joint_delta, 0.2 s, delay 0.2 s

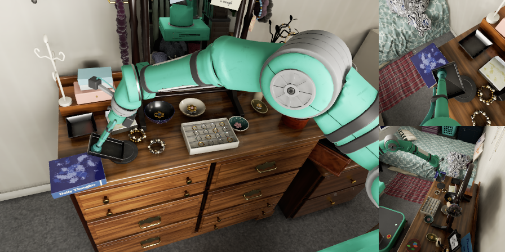R joints 55 36 22 66 17 41 117, 561 -579 89, 44 -16 -88, -38 -92 -2, 0. Torso joints 539. Camera 505 -9 739, -28 -65 -71, -95 31 9

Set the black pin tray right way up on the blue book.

R428652388359242725578500
